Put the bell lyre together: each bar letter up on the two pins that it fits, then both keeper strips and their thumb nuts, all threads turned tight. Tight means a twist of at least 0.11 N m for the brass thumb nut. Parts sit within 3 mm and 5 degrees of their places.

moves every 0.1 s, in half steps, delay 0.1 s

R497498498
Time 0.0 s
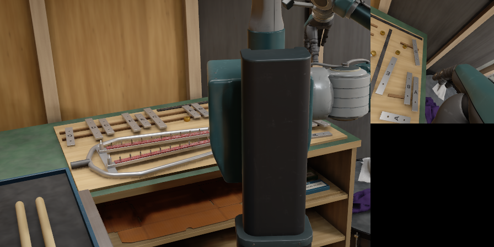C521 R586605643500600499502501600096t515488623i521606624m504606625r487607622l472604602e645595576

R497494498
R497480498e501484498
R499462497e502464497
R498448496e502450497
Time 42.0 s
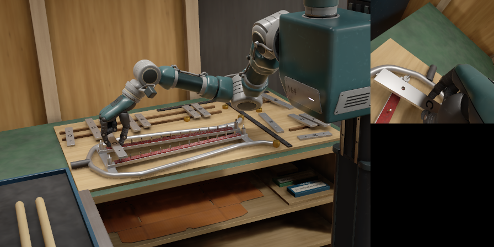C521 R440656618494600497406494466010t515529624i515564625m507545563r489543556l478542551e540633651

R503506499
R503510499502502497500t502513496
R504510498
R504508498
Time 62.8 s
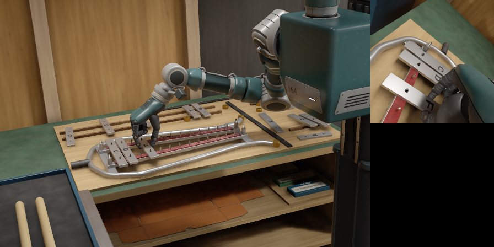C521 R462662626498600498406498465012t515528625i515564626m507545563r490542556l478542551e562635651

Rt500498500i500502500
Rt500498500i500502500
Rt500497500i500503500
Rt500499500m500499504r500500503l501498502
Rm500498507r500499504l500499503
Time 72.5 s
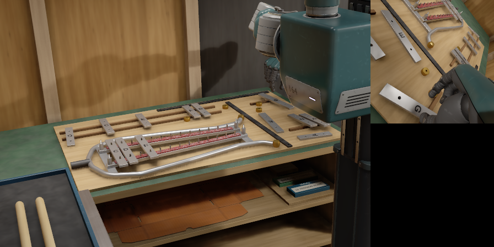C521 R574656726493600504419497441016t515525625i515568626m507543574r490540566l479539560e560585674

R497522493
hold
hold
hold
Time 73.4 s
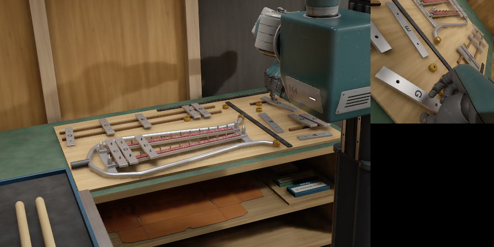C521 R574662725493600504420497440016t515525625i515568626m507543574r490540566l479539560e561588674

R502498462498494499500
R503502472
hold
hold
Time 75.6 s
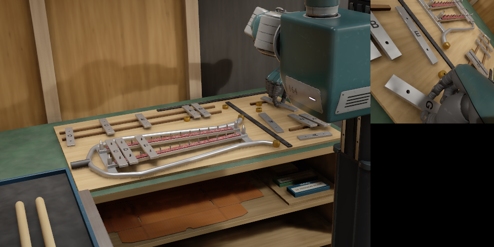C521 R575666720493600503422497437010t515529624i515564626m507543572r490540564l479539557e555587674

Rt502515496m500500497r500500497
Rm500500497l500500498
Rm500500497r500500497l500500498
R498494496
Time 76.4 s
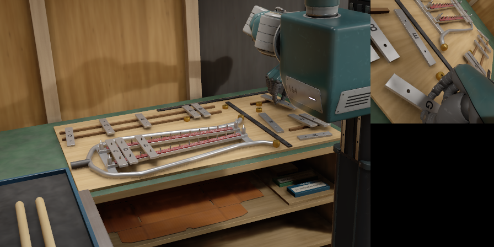C521 R575662719493600503422497437010t515529625i515563626m507544565r490541557l478541552e551584675

R432440482498502499500
R401466475498504499500
R382488470497506501500t501515496m500501499r499501499
R383496469497508501500
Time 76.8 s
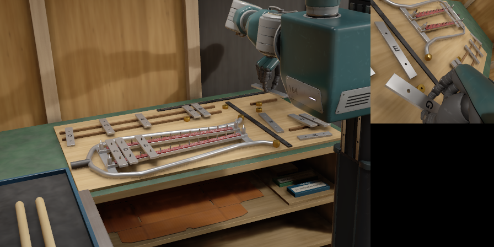C521 R560652716494600503421497439010t515529624i515563626m507545563r490542557l478541551e531579672

R384498467496510502500
R385496465497510501500
R386498461497508501500
R388498453497508501500e413492451
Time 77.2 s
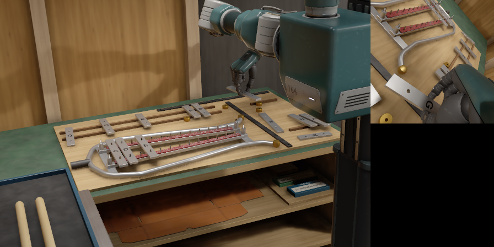C521 R536652710493600501417495444011t515529624i515563626m507545562r490543556l478541551e512576664

R394498440496508502500e412496444
R399498431496510502500e418492438
R406498424496510502500
R412498418496508502500
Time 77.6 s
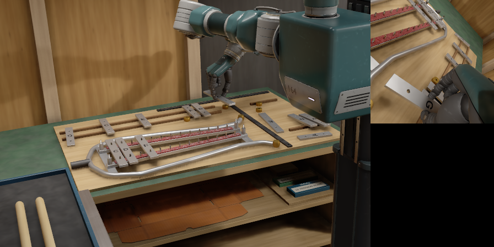C521 R517652700493600500414494449011t515529624i515563626m507545562r490543556l478541551e498575655

R418498412497508501500
R425498408497508501500
R431498402496508502500
R435498399498508503500
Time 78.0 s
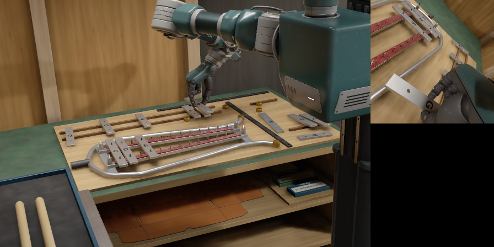C521 R500652683492600498411492454011t515529624i515563626m507545562r490543556l478541551e484570639

R439498397498510503500
R442498395497510501500
R445496394497508501500
R445498394496508502500e479462412
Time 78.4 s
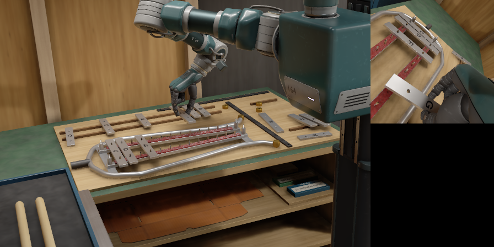C521 R487652662490599498409490461011t515529624i515563626m507545562r490543556l478541551e475564621

R445498394496508502500e486458412
R447498395e493462411
R452504403499504502500
R457514417
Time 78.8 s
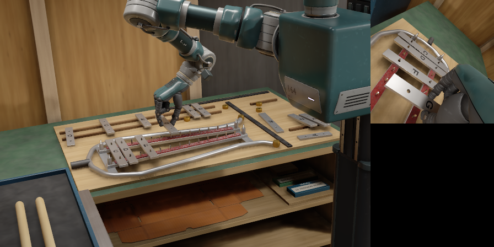C521 R476652641489599496407489465011t515529624i515563626m507545562r490543556l478541551e471556602

R472526446
R486530473e494528480
R498522492e492526490
Re496516495
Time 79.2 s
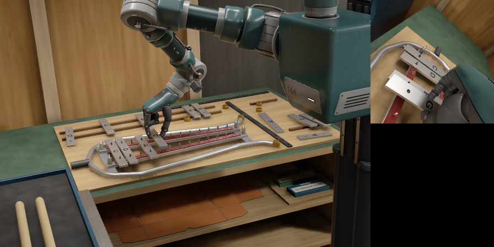C521 R469657629489599496407488467011t515529624i515563626m507545562r490543556l478541551e471556591

hold
hold
hold
hold
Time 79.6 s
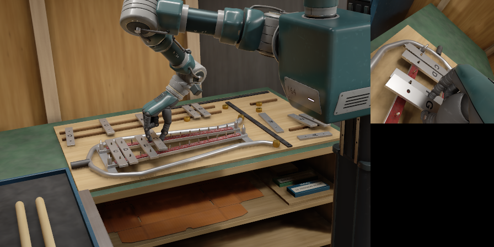C521 R469658628489599496407488466011t515529624i515563626m507545562r490543556l478541551e470558590

hold
R505500503
hold
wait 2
R503480499
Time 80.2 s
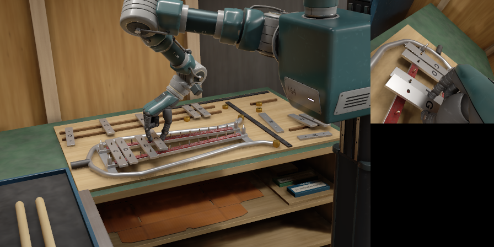C521 R469658629489599496407488466011t515529624i515563626m507545562r490543556l478541551e470558591

R503462499
R504434498
R504418498e517442473
R504406498e523434470
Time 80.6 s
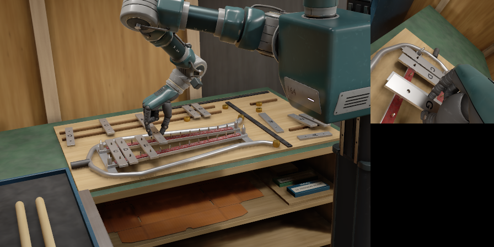C521 R469649629489599496407488466011t515529624i515563626m507545562r490543556l478541551e472550587

R503408499e524438468
R503424499e521454473
R503446499e516468482
R503474499
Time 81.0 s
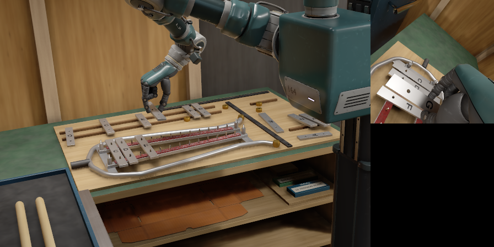C521 R469632629489599496407488466011t515529624i515563626m507545562r490543556l478541551e477540581

R502490501
Rt500515496
hold
hold
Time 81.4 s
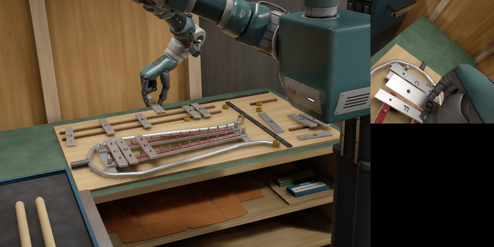C521 R469630629489599496407488466011t515529624i515563626m507545562r490543556l478541551e477539581

R504514498
R504534498
R503562499
R500582500
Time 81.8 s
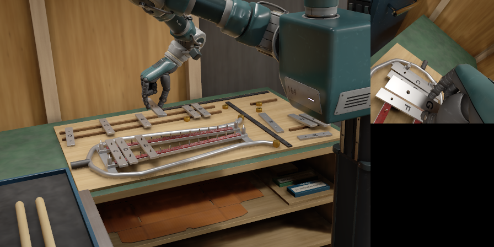C521 R469635629489599496407488466011t514529624i515563626m507545562r490543556l478541551e475543583

R503592499e475562541
R504588498e479560539
R504570498e486550531
R503550499
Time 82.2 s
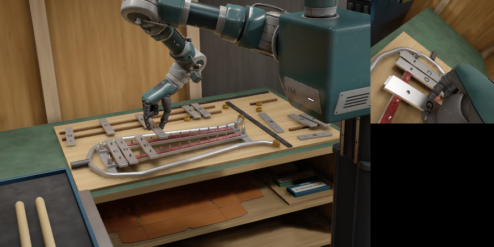C521 R469651629489599496407488466011t514529624i515563626m507545562r490543556l478541551e471553589

R501524498
hold
hold
hold
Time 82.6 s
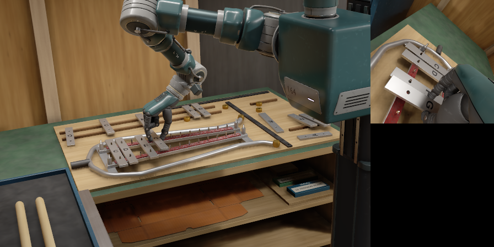C521 R469658629489599496407488466011t514529624i515563626m507545562r490543556l478541551e470558591

R503498499500502500500
R501498498500504500500t502516495
hold
R501498498
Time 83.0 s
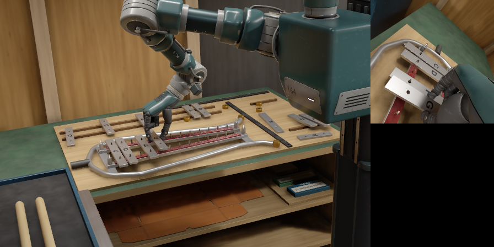C521 R469658629489599496406488468011t514529624i515563626m507545562r490543556l478541551e470557591

R503502499
R503504499
R503506499
R501506498e496518495
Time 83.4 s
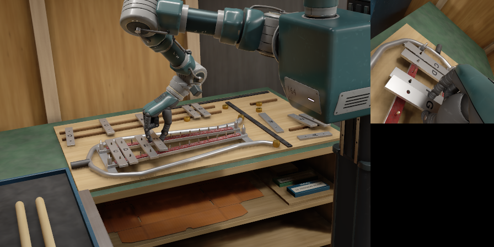C521 R469659629489599496406488468011t514529624i515563626m507545562r490543556l478541551e470558591

R503506499e495526490
R502506497e495526485
R503506499e496522491
hold
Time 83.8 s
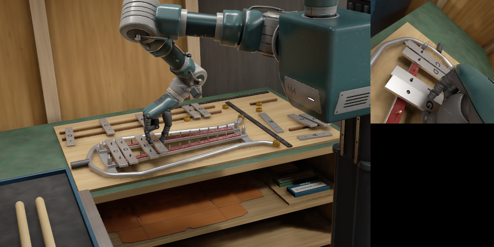C521 R469660629489599496406488468011t514529624i515563626m507545562r490543556l478541551e469562589

R503498499
hold
hold
hold
hold
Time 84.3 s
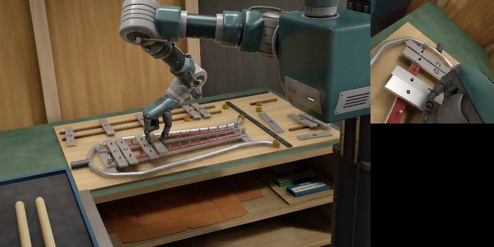C521 R469660629489599496406488468011t514529624i515563626m507545562r490543556l478541551e469563588

hold
Rt502514496i502485495
Rt501507498i501493498
Rt499500500i500501500
Rt500499500
Rt500499500i500501500
Rt500498500i500502500
Rt500497500i500504500m500500502r500499502l500499501
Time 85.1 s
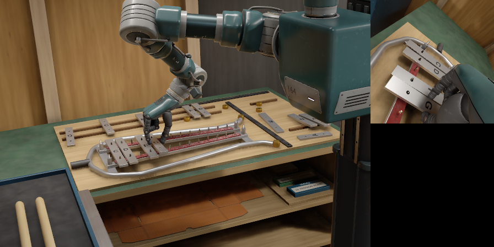C521 R469660629489599496406488468013t514527624i515565626m507545562r490543556l478541551e469563588

Rt501498500m500497504r501497503l501497503
Rm499499506r500498506l501498505
Rm499500506r500499504l500499503
Ri500499500m500500506r500500503l500500502
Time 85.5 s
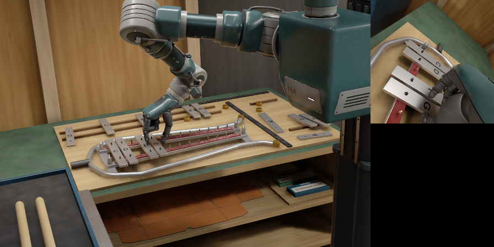C521 R469660629489599496406488468017t515525624i515569626m506544567r490540561l479539555e469563588

Rm500500505r500500502l500500502
Rm500499503r500500502
R503488499m500500502r500500502l501500502
R503470499r500500502l501500502
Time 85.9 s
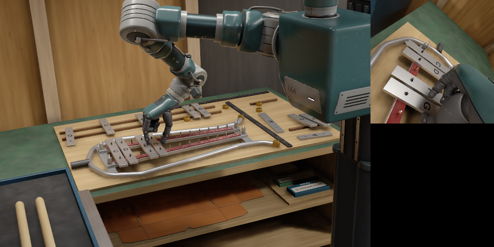C521 R469660629489599496406488468016t515525624i515568626m506543573r490540563l478539557e469563588

R503454499r500500502
R503450499l500500501
R503462499l500500501e508470495
R503480499e505484503
